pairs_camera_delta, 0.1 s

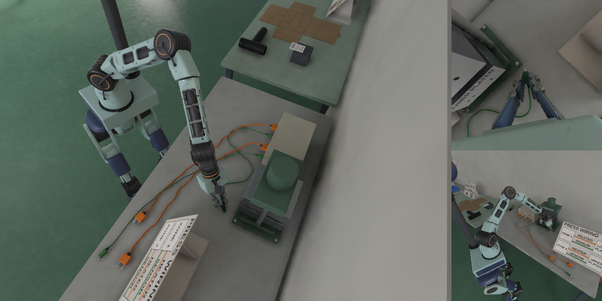R -14 221 1041, 21 78 58, -81 48 -34, 13. Base. Camera 1071, 6 -54 -84

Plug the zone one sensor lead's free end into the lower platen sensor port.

position x=+5 y=-30 z=+12 rotation rx=+0.9 ry=-7.8 rz=-11.0 grip=-13 | base forward=+0 left=+0 turn_left=+0.0
